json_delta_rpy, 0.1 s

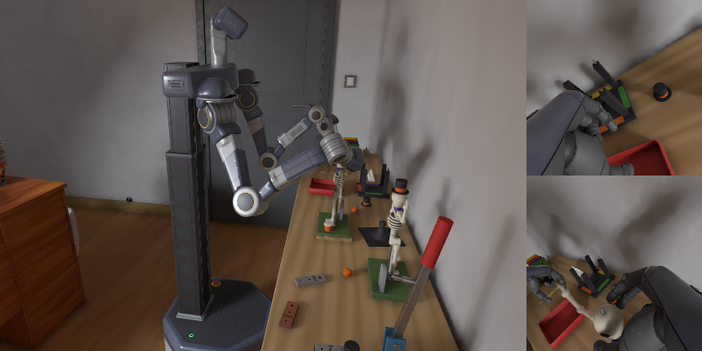R 496 -113 265, -32 77 -55, 92 39 0, 49, tips 16 15 125, 24 78 126, 6 78 126, -10 42 59, -22 41 53. L 500 217 149, -2 -9 -100, -100 -9 3, 28, tips 15 -17 124, 15 -77 126, 6 -43 74, -10 -40 66, -21 -39 60. Base. Camera 434 -1328 648, -16 92 -35, 98 18 1

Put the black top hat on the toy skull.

{"right": {"position": {"x": -0.4, "y": -0.2, "z": -0.6}, "rotation": {"roll": 1.9, "pitch": 0.7, "yaw": 0.9}, "grip": 0.53, "ring": {"ring_x": 0.0, "ring_y": 1.2, "ring_z": -0.4}, "little": {"little_x": -1.1, "little_y": 1.5, "little_z": -0.2}}, "left": {"position": {"x": 11.5, "y": -20.3, "z": -4.0}, "rotation": {"roll": 0.5, "pitch": -0.3, "yaw": -2.5}}}
